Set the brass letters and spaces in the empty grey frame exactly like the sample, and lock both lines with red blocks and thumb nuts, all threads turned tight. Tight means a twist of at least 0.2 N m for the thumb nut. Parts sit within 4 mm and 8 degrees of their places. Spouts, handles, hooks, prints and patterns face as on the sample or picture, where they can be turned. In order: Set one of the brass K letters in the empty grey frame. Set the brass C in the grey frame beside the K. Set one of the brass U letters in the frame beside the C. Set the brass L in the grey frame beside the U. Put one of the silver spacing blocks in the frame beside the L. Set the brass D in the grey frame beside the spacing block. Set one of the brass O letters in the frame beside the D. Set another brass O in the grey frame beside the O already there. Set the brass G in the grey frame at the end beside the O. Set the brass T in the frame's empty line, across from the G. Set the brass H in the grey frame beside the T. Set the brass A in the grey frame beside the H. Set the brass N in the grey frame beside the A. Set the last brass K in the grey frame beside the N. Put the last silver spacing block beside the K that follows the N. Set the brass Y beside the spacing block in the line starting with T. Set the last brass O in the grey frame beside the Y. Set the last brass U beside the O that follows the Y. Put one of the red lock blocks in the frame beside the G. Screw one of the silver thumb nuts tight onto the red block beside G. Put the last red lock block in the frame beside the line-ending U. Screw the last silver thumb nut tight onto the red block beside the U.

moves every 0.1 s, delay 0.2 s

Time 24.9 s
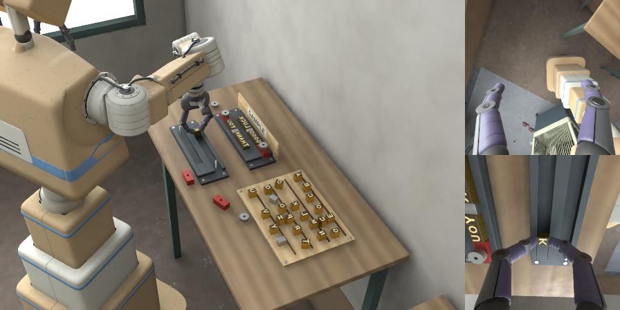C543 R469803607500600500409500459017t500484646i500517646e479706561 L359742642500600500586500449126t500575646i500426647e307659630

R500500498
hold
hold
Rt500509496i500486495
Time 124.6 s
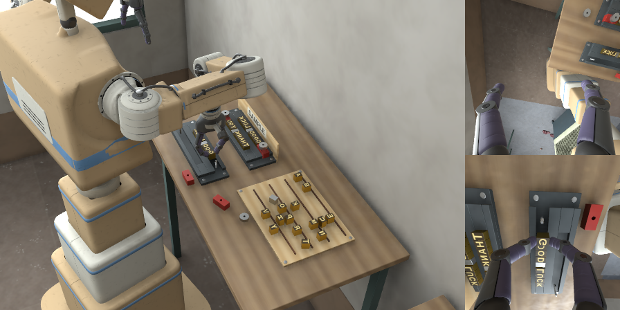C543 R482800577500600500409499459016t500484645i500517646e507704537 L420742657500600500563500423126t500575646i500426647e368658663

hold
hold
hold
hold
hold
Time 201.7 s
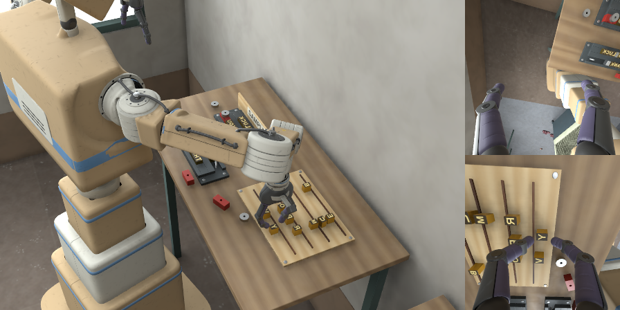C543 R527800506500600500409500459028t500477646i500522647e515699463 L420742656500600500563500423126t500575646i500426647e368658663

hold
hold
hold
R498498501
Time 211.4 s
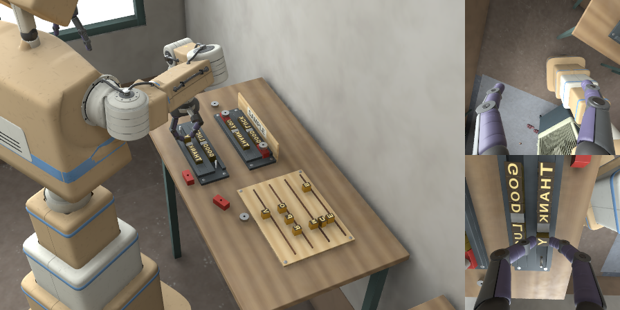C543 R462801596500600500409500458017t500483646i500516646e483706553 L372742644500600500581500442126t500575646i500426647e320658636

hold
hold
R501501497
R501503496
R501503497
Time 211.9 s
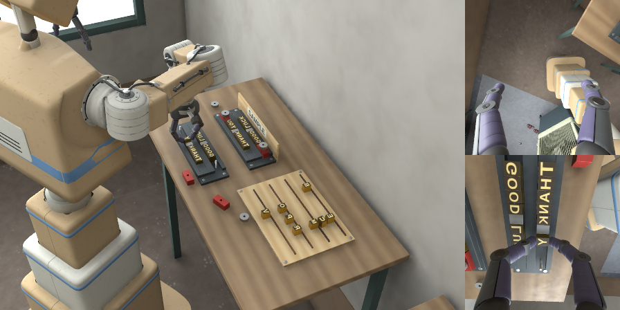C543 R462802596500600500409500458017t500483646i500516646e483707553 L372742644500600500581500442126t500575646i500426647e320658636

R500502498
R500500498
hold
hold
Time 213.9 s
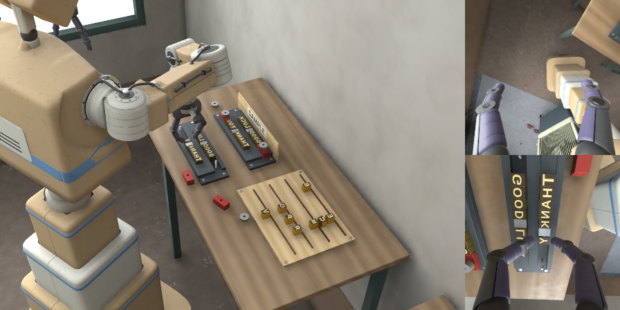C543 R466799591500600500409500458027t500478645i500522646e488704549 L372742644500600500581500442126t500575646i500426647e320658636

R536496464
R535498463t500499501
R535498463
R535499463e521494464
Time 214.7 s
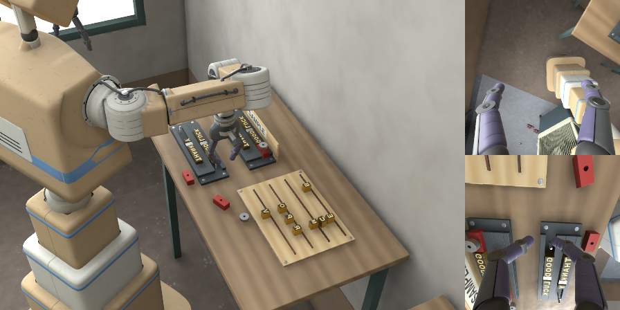C543 R497797562500600500409500458028t500477646i500522646e511700518 L372742643500600500581500442126t500575646i500426647e320658636

R534499463
R535497465
R534499465
R535499465
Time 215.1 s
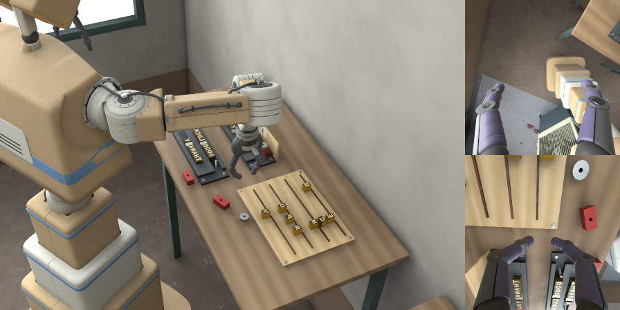C543 R513797547500600500409500458028t500477646i500522646e515699501 L372742643500600500581500442126t500575646i500426647e320659636

R534499466
R531500468
R526502472
R521503478
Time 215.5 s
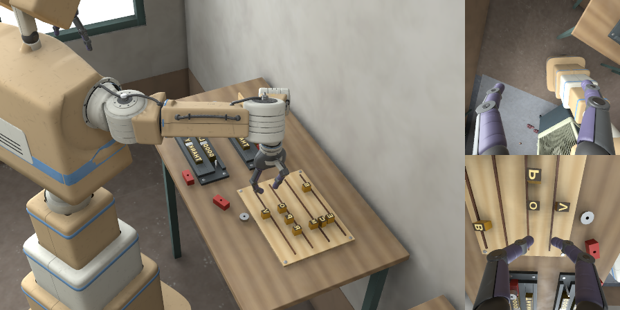C543 R528797533500600500409500458028t500477646i500522646e515699488 L373742643500600500581500442126t500575646i500426647e320659636

R514503484e500498498
R508502491e500499501
R503501496
hold
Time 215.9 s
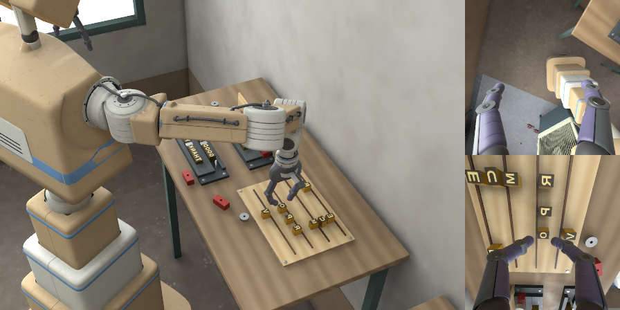C543 R535799526500600500409500458028t500477646i500522646e515699485 L373742643500600500581500442126t500575646i500426647e320658636

hold
hold
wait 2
R498498501
R497498501
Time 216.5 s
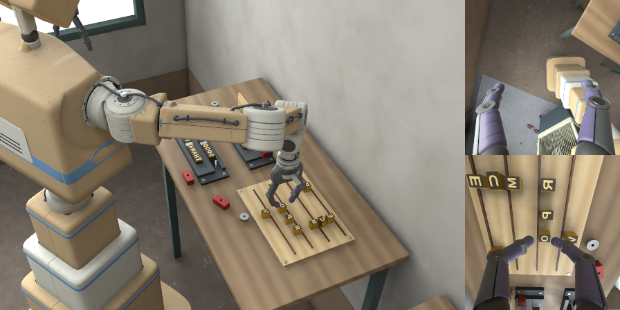C543 R535800525500600500409500458028t500477646i500522646e515699485 L373742643500600500581500442126t500575646i500426647e320658636

hold
R498498500
R499498500
hold
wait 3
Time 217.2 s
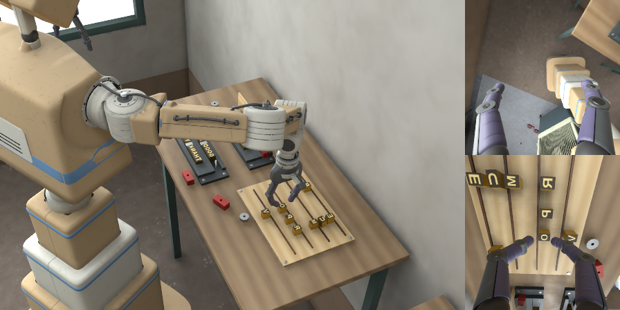C543 R535800526500600500409500458028t500477646i500522646e515699485 L373742643500600500581500442126t500575646i500426647e320658636

hold
R497499500
R495501499
R496505499
R498509499
R499508499
R499505500
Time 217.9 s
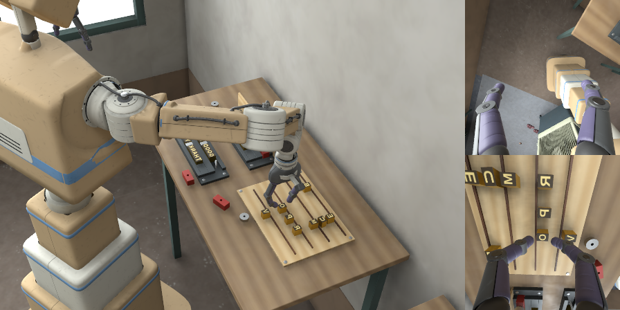C543 R534802526500600500409500458028t500477646i500522646e515700486 L372742643500600500581500442126t500575646i500426647e320658636

R499502499
hold
hold
hold
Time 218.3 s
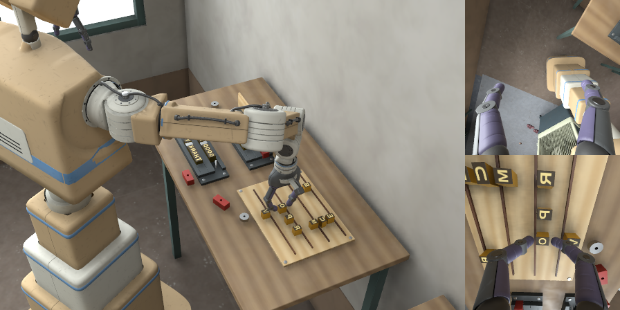C543 R534804526500600500409500458028t500477646i500522646e515701486 L373742643500600500581500442126t500575646i500426647e320658636

Rt500506500i500496501
hold
Ri500495500
Rt500503499i500496499
Rt500507497i500490496
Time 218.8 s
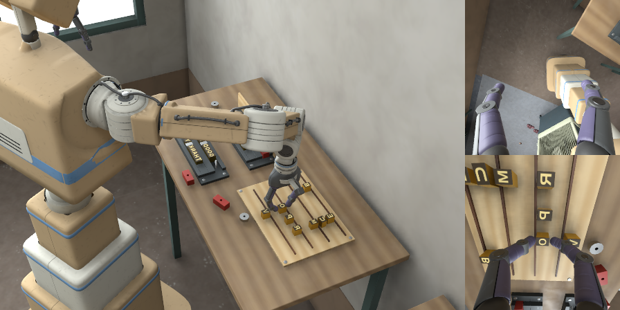C543 R534804526500600500409500458021t500482646i500519647e515701486 L373742643500600500581500442126t500575646i500426647e320658636

Rt500512496i500484494
R498497500t500511496
R497490501i500484494
R495481504i500485494
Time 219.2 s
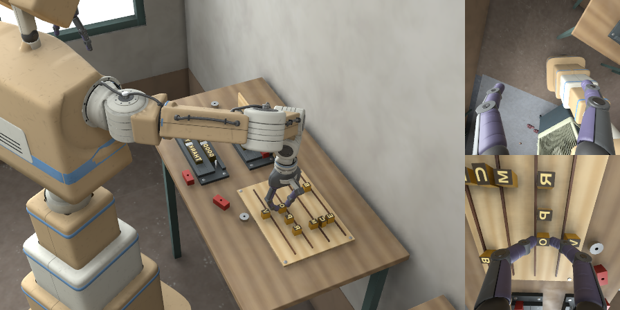C543 R534804526500600500409500458017t500484646i500518646e515701486 L373742643500600500581500442126t500575646i500426647e320658636

R488476511t500509497i500486495
R480475519
R472479527t500508497i500487496
R467485533
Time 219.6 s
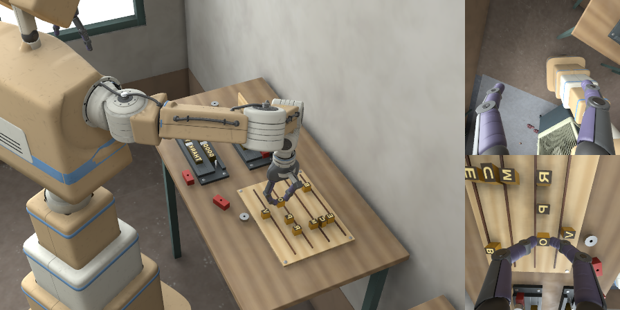C543 R531797529500600500409500459017t500484646i500518646e515698486 L373742643500600500581500442126t500575646i500426647e320658636

R464491536i500488496e502495533
R464496536t500507497i500489496e500496538
R464497536t500506497i500490496
R463498536t500506498i500491497
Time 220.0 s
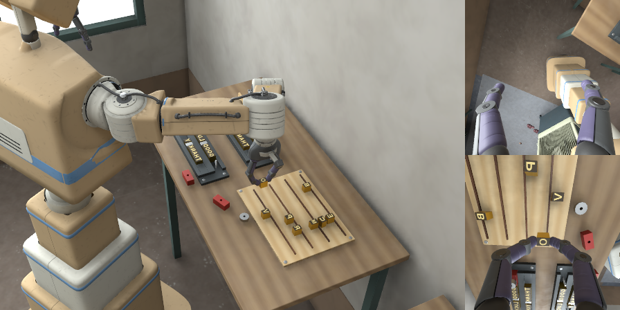C543 R517792543501600500409500458017t500484646i500518647e515696498 L373742643500600500581500442126t500575646i500426647e320658636

R463499536i500490497
R463499536t500509497i500487495
R464498536
R464498535
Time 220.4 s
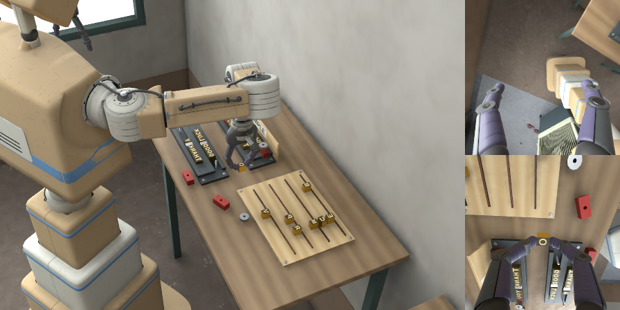C543 R501792559500600500409500458018t500484646i500518647e512697515 L372742643500600500581500442126t500575646i500426647e320658636

R464498535i500488496
R464499536t500508497e477501542
R465499536
R464498536i500489496
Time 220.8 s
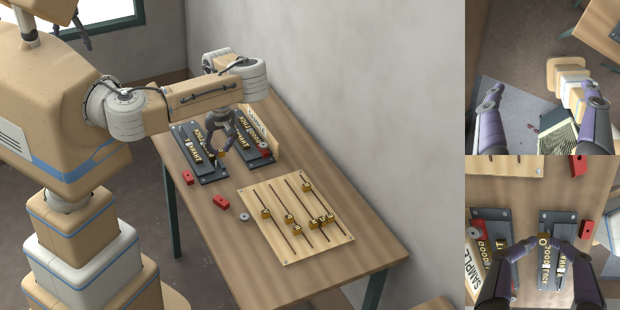C543 R486792574500600500409500459017t500484646i500517646e504698533 L372742644500600500581500442126t500575646i500426647e320658636

R464499535
R466500534
R467502533
R471505529
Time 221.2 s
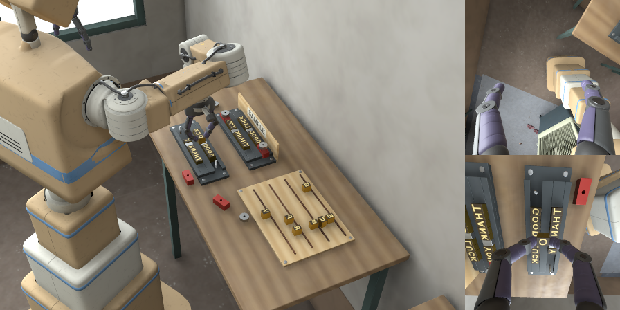C543 R471792590500600499409500458017t500484646i500518646e490700548 L372742644500600500581500442126t500575646i500426647e320658636

R482511517
R491516508
R499514501
R501509499
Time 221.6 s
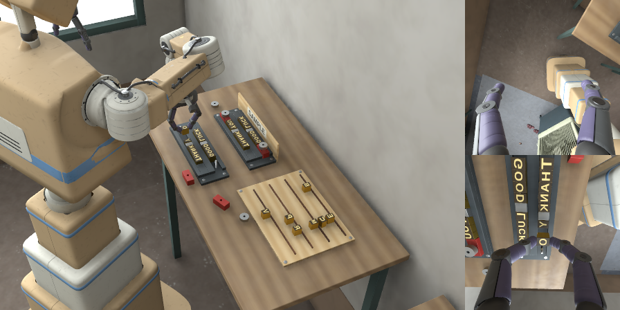C543 R460796600500600499409500459017t500484646i500518646e479704556 L372742644500600500581500442126t500575646i500426647e320658636

hold
hold
hold
R500499498
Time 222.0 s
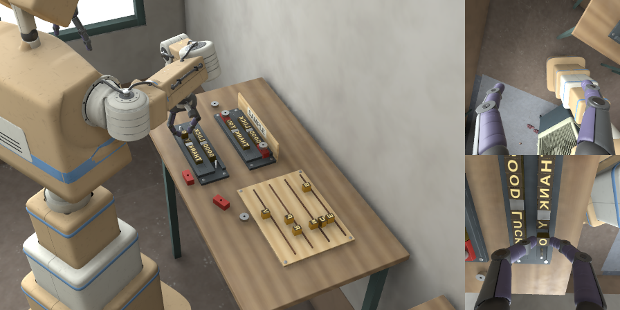C543 R460800601500600500409500458017t500484646i500518646e478706556 L372742644500600500581500442126t500575646i500426647e320658636

hold
hold
R500498498
hold
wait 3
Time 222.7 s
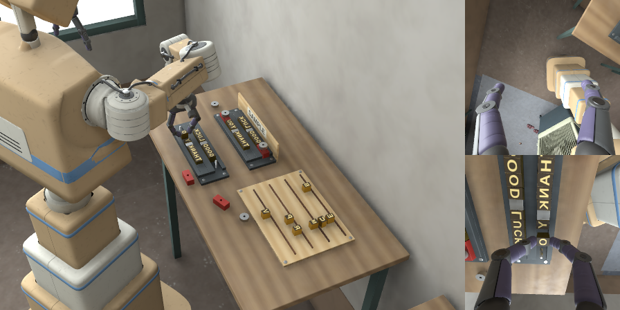C543 R460800601500600500409500458017t500484646i500518646e478706556 L372742644500600500581500442126t500575646i500426647e320658636

R501499497
hold
R501499497
hold
R500498498
hold
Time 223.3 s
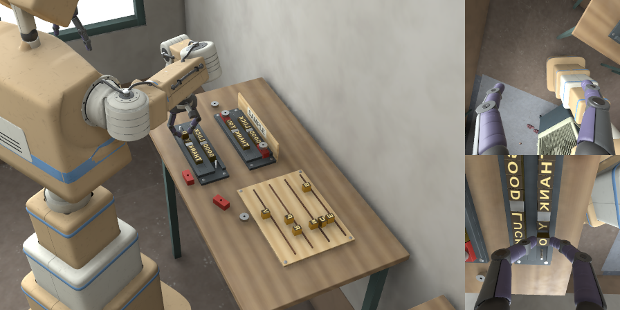C543 R460800600500600500409500458017t500484646i500518646e479706556 L372742644500600500581500442126t500575646i500426647e320658636

R500499497
R501502496
R502503497
R501503498
R500502498
hold
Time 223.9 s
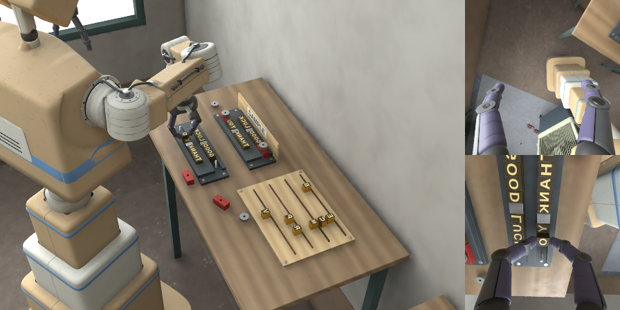C543 R461801600500600500409500459017t500484646i500518646e479707555 L372742644500600500581500442126t500575646i500426647e320658636

hold
hold
R501501497
R501503496
R501503497
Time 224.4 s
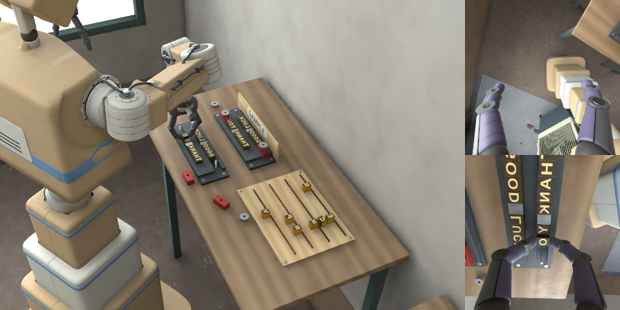C543 R461802599500600500409500458017t500484646i500518646e479707555 L372742644500600500581500442126t500575646i500426647e320658636

R500501498
R500500498
hold
hold
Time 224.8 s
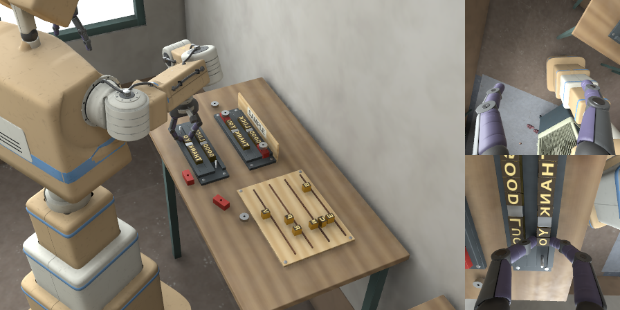C543 R461804599500600500409500458017t500484646i500518646e479708555 L372742644500600500581500442126t500575646i500426647e320658636

Rt500504499i500494499
Rt500501500i500499500
Rt500498500i500502500
Rt500496500i500504500
Rt500496500i500504500
hold
Rt500497500i500503500
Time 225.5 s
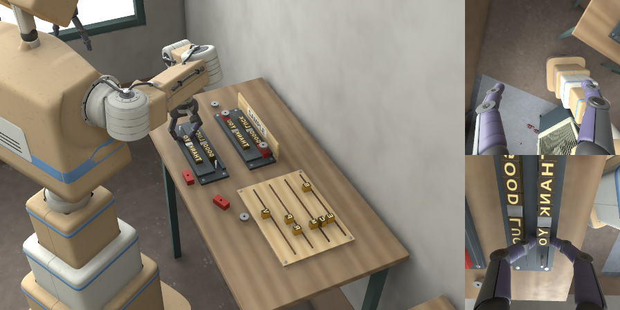C543 R461804599500600500409500458023t500481646i500520646e479708555 L372742644500600500581500442126t500575646i500426647e320658636

Ri500503500
R500499498
R500498498t500498500
R501493497i500502501
R503486495500499500500t500500501i500499500
R510482489500495500500t500500501
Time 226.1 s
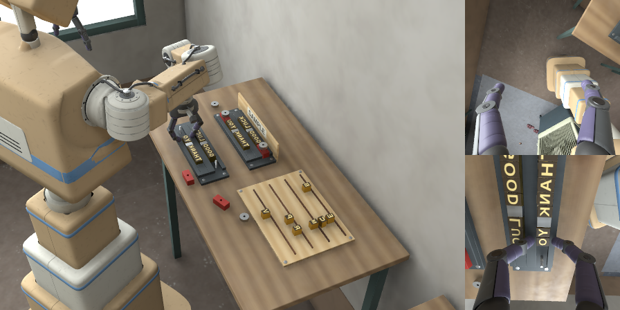C543 R461803599500600500409500458029t500478646i500523646e480707555 L372742644500600500581500442126t500575646i500426647e320658636

R521481480500490500500
R531483472500486500500i500499500e531482476
R538486466500483501500e534482472
R539492464499481501500
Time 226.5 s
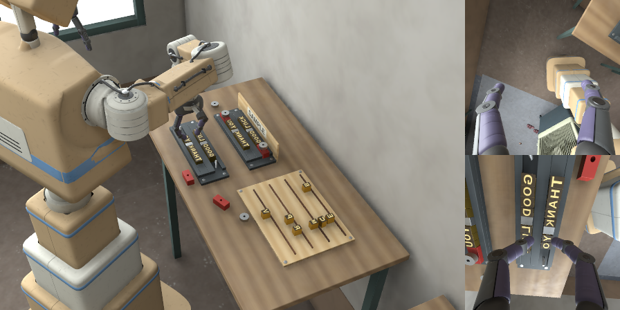C543 R470796592501600500415501447028t500478647i500522646e490701548 L372742644500600500581500442126t500575646i500426647e320658636

R541495462499480500500
R540498463500481500500
R540498463500481500500
R540499463500480500500
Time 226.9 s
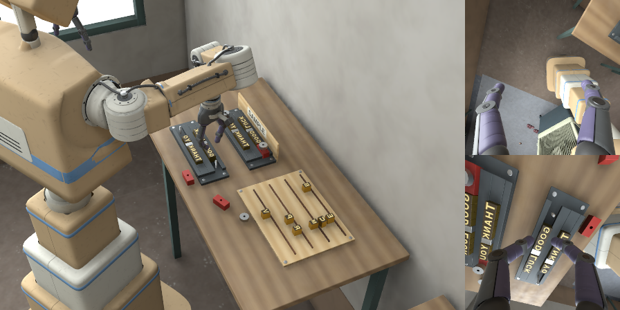C543 R487793577500600500434500425028t500478647i500522646e503696533 L372742644500600500581500442126t500575646i500426647e320658636

R540499463500480500500
R540499464500481500500
R540498464500481500500
R540499464499480499500
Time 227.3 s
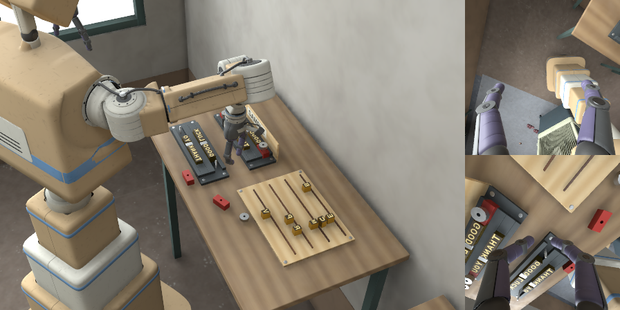C543 R505793561499600501458500409028t500478647i500522646e512694516 L372742643500600500581500442126t500575646i500426647e320658636

R540499464500480499500
R540499464500481500500e506505469
R540498464500481499500e503507472
R540499463500480499500e502505476
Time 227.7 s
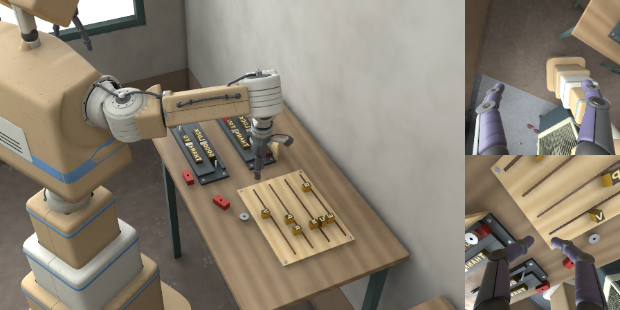C543 R523794546499600500486500401028t500478647i500522646e515694501 L372742643500600500581500442126t500575646i500426647e320658636

R539499463499480499500e500506483
R540499463499480499500e501507487
R540500464500480499500e501506492
R537502466500481500500e499507500
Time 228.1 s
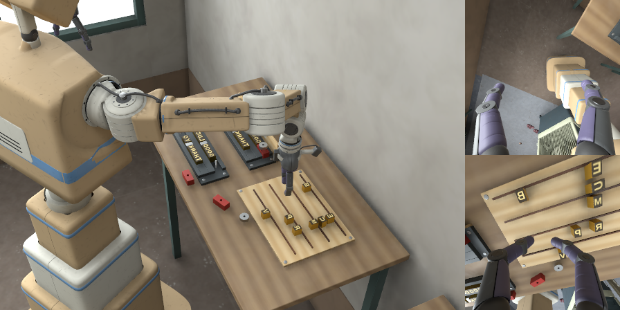C543 R541794530500600500515500401028t500478647i500522646e515696491 L373742643500600500581500442126t500575646i500426647e320658636

R535504468500482499500e501511505
R530506473500484499500
R523508478500488499500
R516508485500491499500
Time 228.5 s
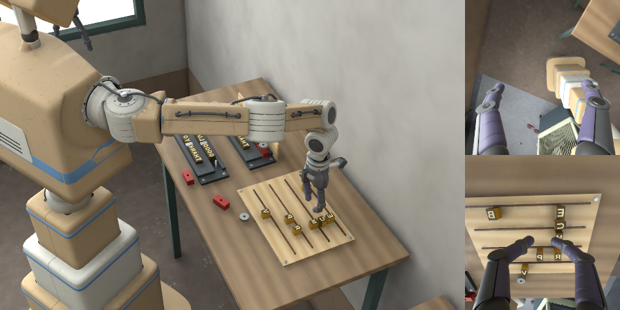C543 R557796517499600500540501408028t500478647i500522646e515700492 L373742643500600500581500442126t500575646i500426647e320658636

R507507492
R501503497
R499500499
hold
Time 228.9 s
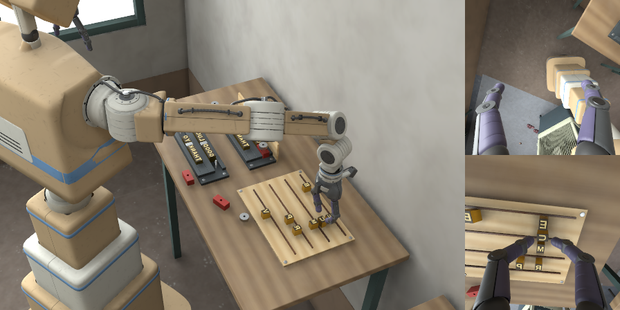C543 R562800513499600500547500412028t500478647i500522646e515704495 L373742643500600500581500442126t500575646i500426647e320658636

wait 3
R498498500500499500500
R497498501
hold
R497497500
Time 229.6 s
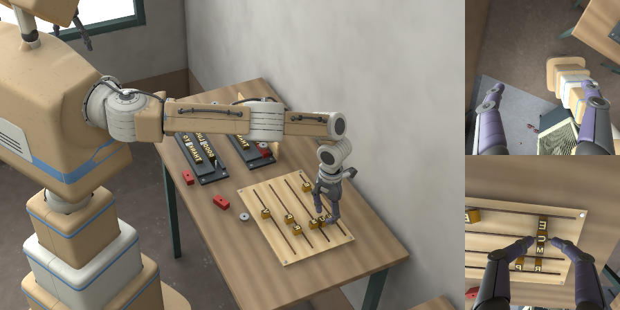C543 R562800513500600500547500412028t500478647i500522646e515704496 L373742643500600500581500442126t500575646i500426647e320658636

hold
hold
hold
hold
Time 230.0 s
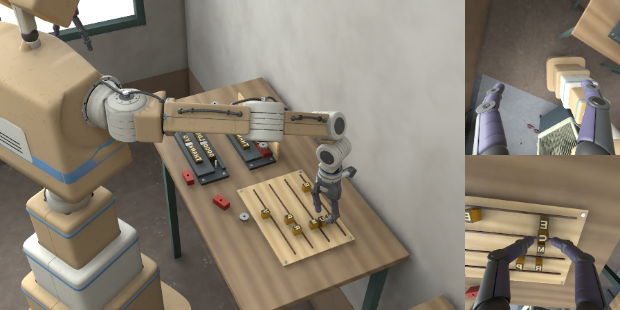C543 R561800514500600500547500412028t500478647i500522646e515703495 L373742643500600500581500442126t500575646i500426647e320658636

hold
R497504499500501499500
R497510498
R497510498
R498506499
R498502500
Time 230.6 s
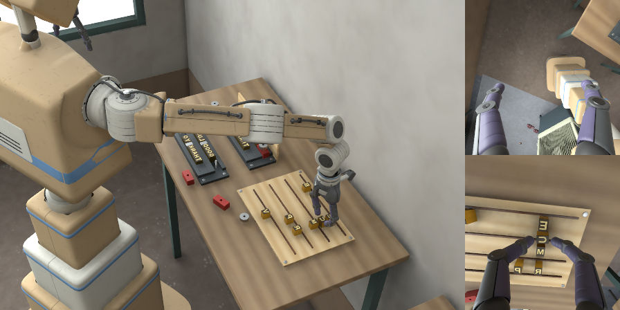C543 R561803513500600500547500412028t500478647i500522646e515705495 L373742643500600500581500442126t500575646i500426647e320658636

hold
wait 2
Rt500506499i500496500
hold
Ri500496500
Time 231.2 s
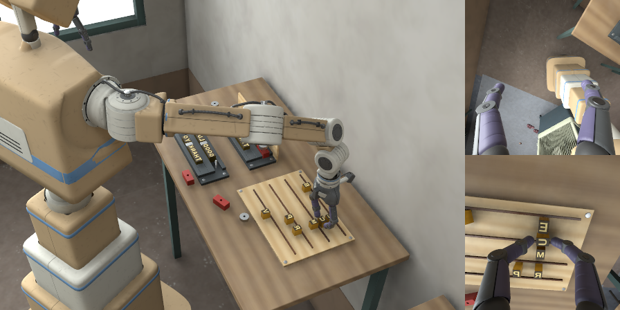C543 R561804513500600500547500412027t500478647i500522646e515706495 L373742643500600500581500442126t500575646i500426647e320658636

hold
Rt500506498i500491497
Rt500511495i500483493
Rt500514494i500480491
Rt500513495i500481492
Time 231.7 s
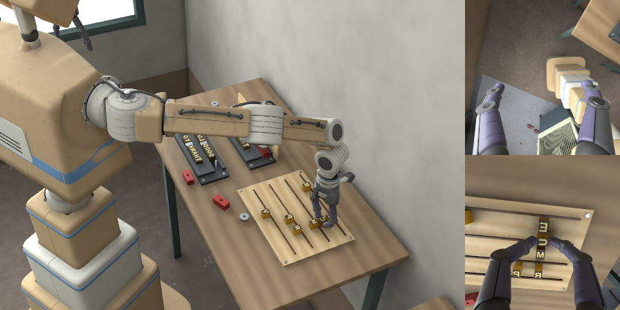C543 R561804513500600500547500412018t500483646i500518646e515706495 L373742643500600500581500442126t500575646i500426647e320658636

R498493499t500513495
R498483499
R492477505500503500500
R482475514500508500500
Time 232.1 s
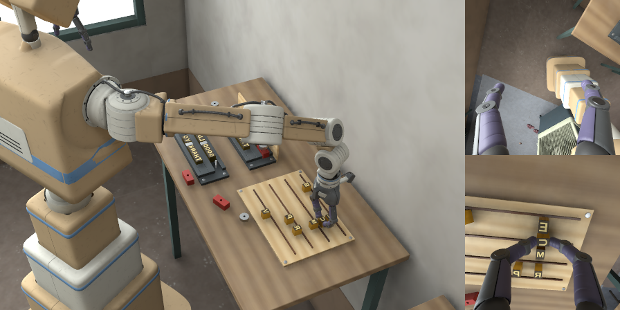C543 R561803513500600500547500412017t500484645i500517646e515704494 L373742643500600500581500442126t500575646i500426647e320658636

R472478524500512500500
R464484531499515500500
R460490535500518500500
R459494537500519500500
